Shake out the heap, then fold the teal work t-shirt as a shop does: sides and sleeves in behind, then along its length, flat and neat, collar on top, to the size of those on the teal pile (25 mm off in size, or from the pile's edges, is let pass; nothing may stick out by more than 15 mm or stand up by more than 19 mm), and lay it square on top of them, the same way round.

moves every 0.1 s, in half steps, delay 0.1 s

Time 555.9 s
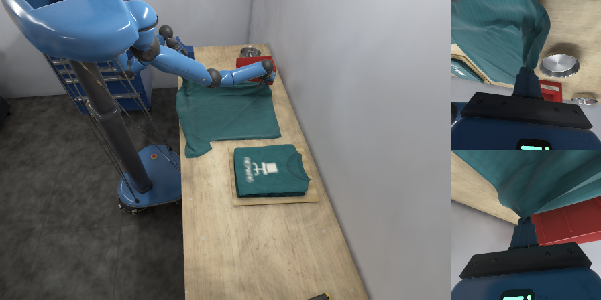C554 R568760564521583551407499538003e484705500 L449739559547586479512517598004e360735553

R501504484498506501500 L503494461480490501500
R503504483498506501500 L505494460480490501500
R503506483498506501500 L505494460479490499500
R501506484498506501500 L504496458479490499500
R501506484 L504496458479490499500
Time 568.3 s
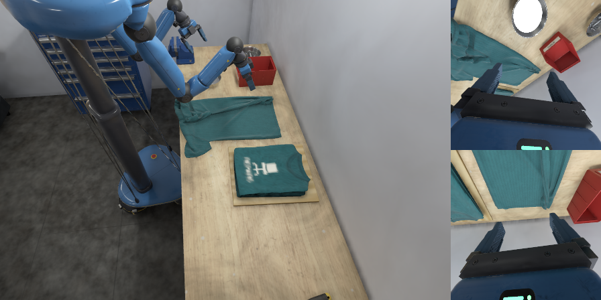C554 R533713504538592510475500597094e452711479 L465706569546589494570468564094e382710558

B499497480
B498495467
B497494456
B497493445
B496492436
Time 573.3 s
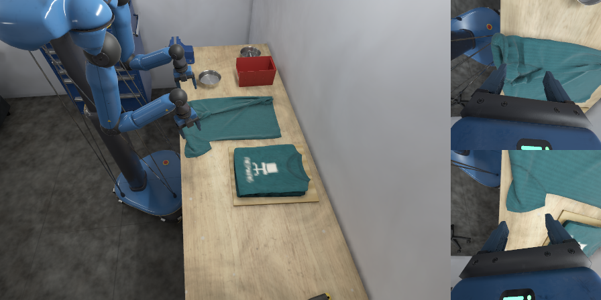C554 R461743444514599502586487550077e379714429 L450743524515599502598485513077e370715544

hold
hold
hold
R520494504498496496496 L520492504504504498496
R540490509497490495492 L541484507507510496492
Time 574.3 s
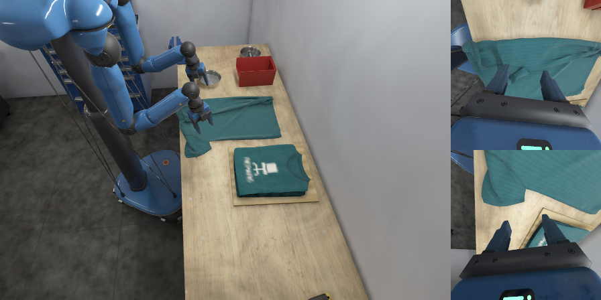C554 R480738449523597498576483563060e394716432 L471737527522597510597478493061e386716540

R579470521489478487496 L588468513514522489495
R579470521489476487500 L588466513513522489500
R579470521491476486496 L590468512513524489496
R579468521491478486500 L592468511514524489500
R577468520490478489497 L590468512514522489500
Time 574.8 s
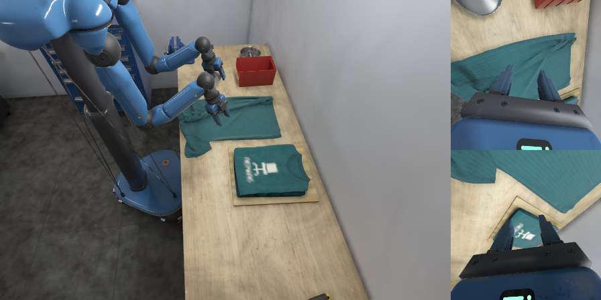C554 R502730455536593495558482579053e413715437 L496728531534593515591472468052e406713536

R575466521491480491500 L588468513515524490500
R570466521493482495500 L588468513517526494496
R570464521492484497500 L588466513519526498500
R570464521492484497496 L588468511521526497500
R570464521493484499500 L589468510521528497500
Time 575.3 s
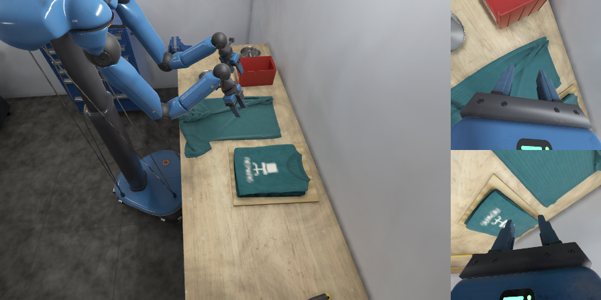C554 R523721461541591494542486590045e431710443 L521719534543588521579474444048e424707534

R570462519493484499500 L588468513519528498495
R568460520492484497500 L588466513519526498500
R566460521492484497495 L588468511519526498500
R564458522493484499500 L588468511518528496500
R566456521493484499500 L588468511520528495496
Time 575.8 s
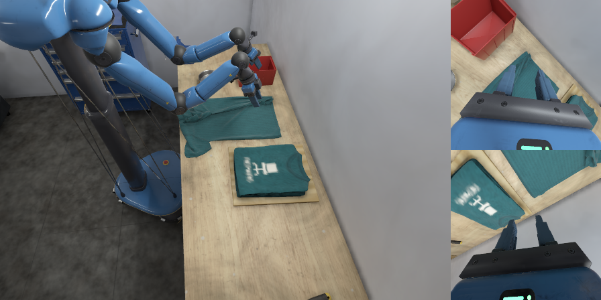C554 R542711467543590494527493596041e449699449 L546710537551583524560486422043e442695532

R564456522494484496500 L588466511521526497500
R561458519494484496497 L585468510519526498500
R550464516495488498500 L570474506514522497500
R535472512496492500500 L546482504510516497500
R514486506 L523490502505508497500
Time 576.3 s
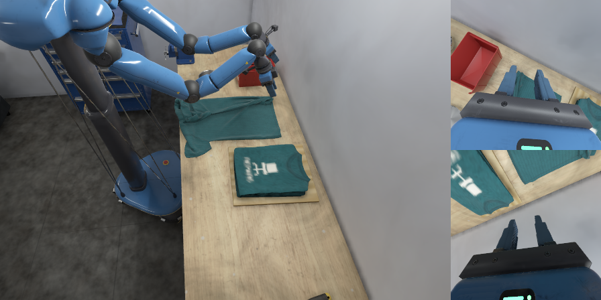C554 R558700472545589494515499599038e463686454 L568703540558577525541499409039e456681533

R501494502499498498500
hold
hold
hold
hold
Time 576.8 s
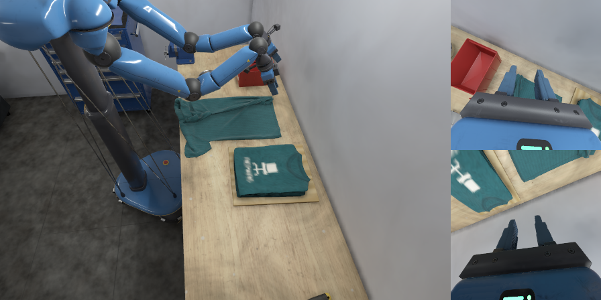C554 R559699473545589494513500599038e465684455 L569702540559577525539500408039e458678533

R502502499 L500502500
R500508500e502508499 L500508500e500508500
R498518501e502520499 L500518500e500520500
R498530501e500530500 L498528501e500532500
R500538500e500536500 L500538500e500538500
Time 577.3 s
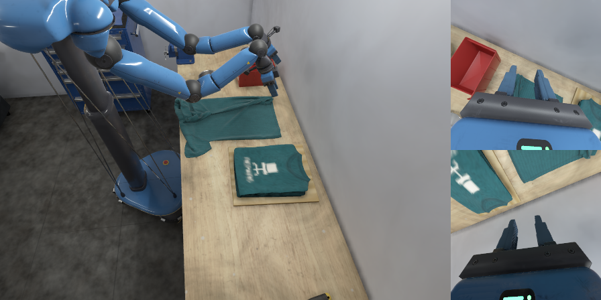C554 R559702473545589494513500599038e465686454 L569705540559577525539500408039e458681533

R500546500e499542498 L500546500e498542501
R500550500e497544499 L500550500e498544501
R500546500e499542498 L500546500e498542501
R497540499e500540500 L500538500e500540500
R497538499e500540500 L498536501e500540500
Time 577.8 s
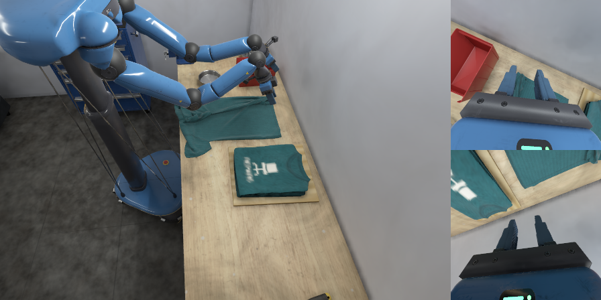C554 R559715473545589494513500599038e465697454 L569718540559577525539500408039e458692533

R498536501e502538499 L497536499e500540500
R500538500e502538499 L500538500e500538500
R500538500e502538499 L500538500e500538500
R500536500e502538499 L500536500e500538500
R500538500e500538500 L500538500e500540500
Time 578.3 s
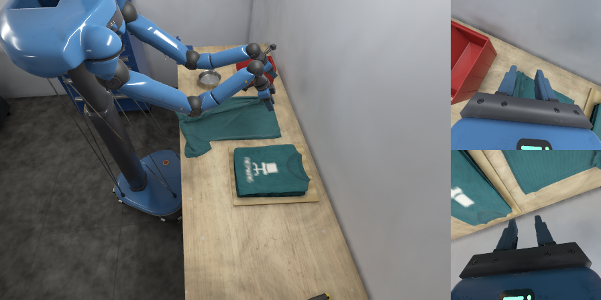C554 R559726473545589494513500599038e465708454 L569729541559577525539500408039e458703533

R498538501e500540500 L500538500e500540500
R497538499e500540500 L498538501e500540500
R499536498e502538499 L497536499e500538500
R500538500e502538499 L499536498e500538500
R500538500e502540499 L500538500e500540500
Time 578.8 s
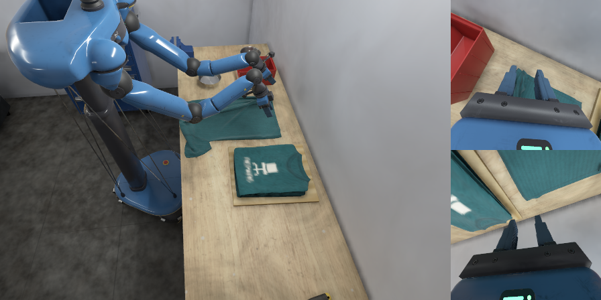C554 R559737473545589494513500599038e465719454 L569739540559577525539500408039e458714533

R500540500e500540500 L500540500e500540500
R500540500e500540500 L500540500e500540500
R498540501e500540500 L500540500e500540500
R498536501e500540500 L498536501e500540500
R500534500e502538499 L498534501e500540500
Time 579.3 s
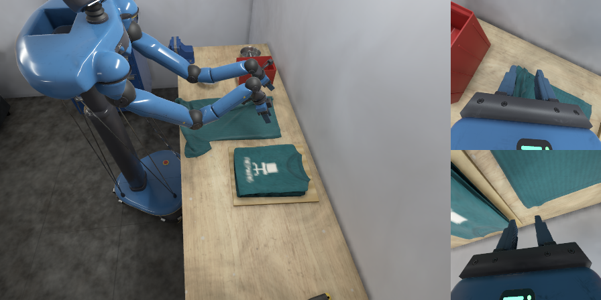C554 R559748473545589494513500599038e465730454 L569751540559577525539500408039e458725533

R500532500e503536501 L500532500e502538499
R499524498e504530500 L500524500e503530501
R499512498e503518501 L500512500e502518499
R500502500
R498498501
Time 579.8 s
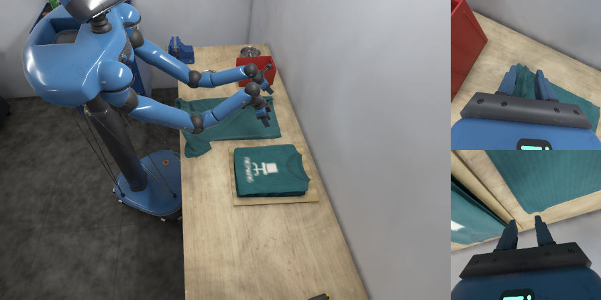C554 R559754473545589494513500599038e465739454 L570757541559577525539500408039e458734533

hold
L497502499
hold
R509504500 L502502499500500500497
R522510500500498500500 L507506496
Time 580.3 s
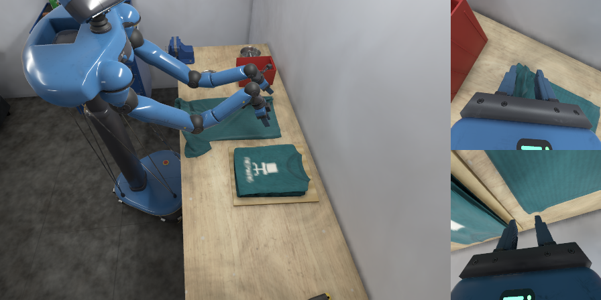C554 R559754473545589494513500599038e465739455 L569757540559577525539500408039e458734533

R540520500500496500496 L513514494500498500500
R556532501500496500500 L516524492500496500496
R561542502501496497493 L515534490500496500492
R554548501501494497500 L515540490500496500500
R545554500 L512546492500496500500
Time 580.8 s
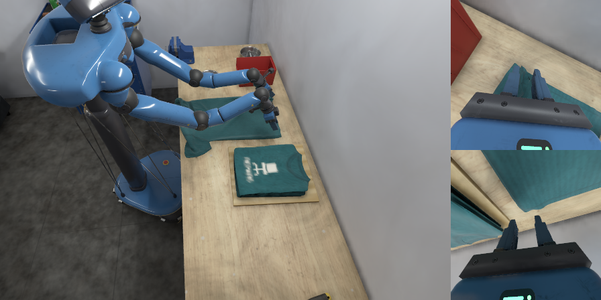C554 R572763473546589496510500600031e471732454 L573763539558577527541500409028e460730532

R535558499499496498500 L509550496
R526556498 L505550497499498498500
R517546498 L504542498
R508532498 L501530497
R502514499
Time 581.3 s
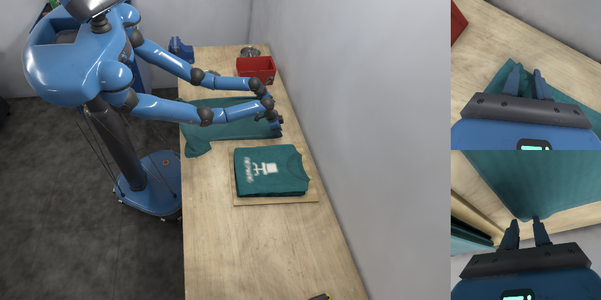C554 R580777473546589496507500600031e476724454 L575776538558577528543500410028e462727531

L498502501
L498502501
hold
R500502500
L500502500498500501490
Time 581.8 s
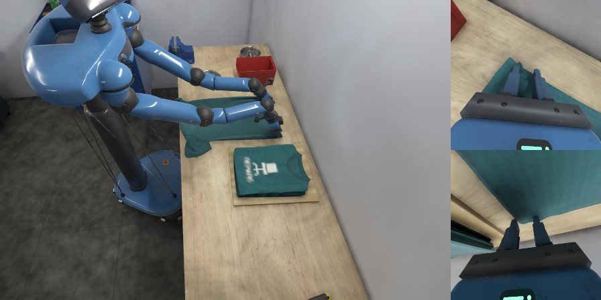C554 R580778473546588497507500600031e476724454 L575777537558576528543500410028e462727531

hold
hold
hold
hold
hold
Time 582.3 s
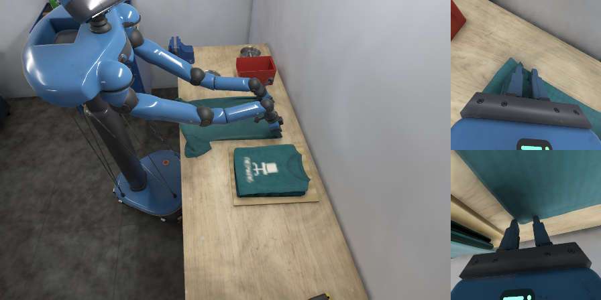C554 R580778473546588497507500600031e476724454 L575777538558577528543500410018e462727531

L500500500500500500492
hold
L500502500500500500497
hold
L499500498500500500503
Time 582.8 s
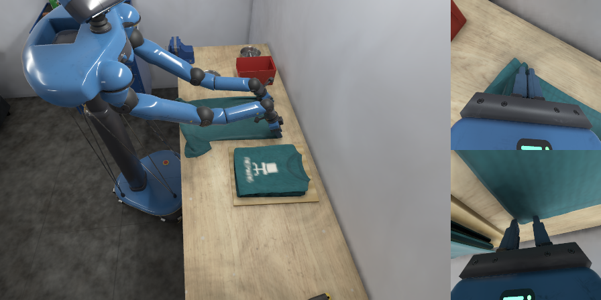C554 R580778473546588497507500600031e476724454 L575777538558577528543500410006e462727531

L499500498500500500495
L500502500
hold
hold
hold
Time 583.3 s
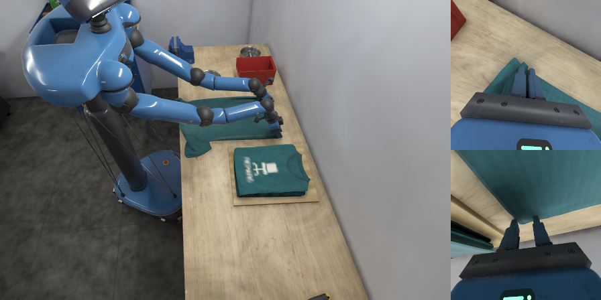C554 R580778473546588497507500600031e476724454 L575777537558577528543500410006e462727531

hold
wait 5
R502502499
R502504499
R504504500
R504506500500500500490
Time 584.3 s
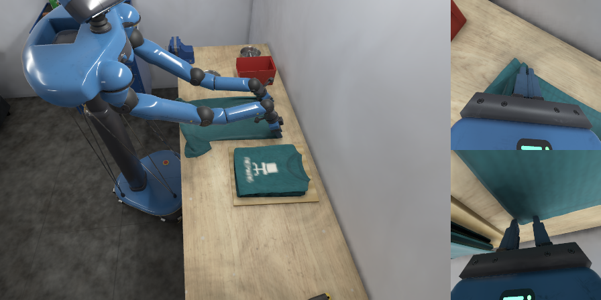C554 R581779473546589497507500600031e476724454 L575777538558577528543500410004e462727531

hold
hold
R500504500
R502506499
R502506499500500500497
